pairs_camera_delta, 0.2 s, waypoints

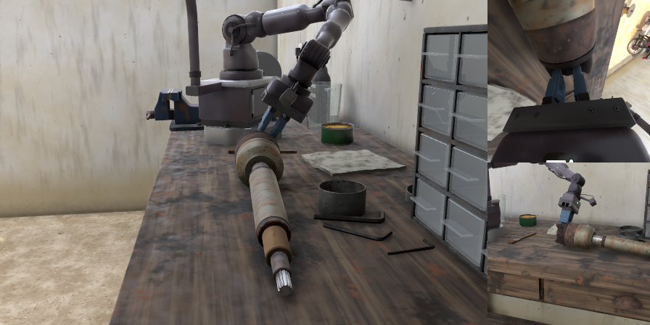R 53 -71 1030, -50 81 29, -86 -47 -17, 17. Camera 1169, -2 -97 -25

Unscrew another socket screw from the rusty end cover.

position x=-4 y=+0 z=+0 rotation rx=-0.6 ry=+7.4 rz=-20.8
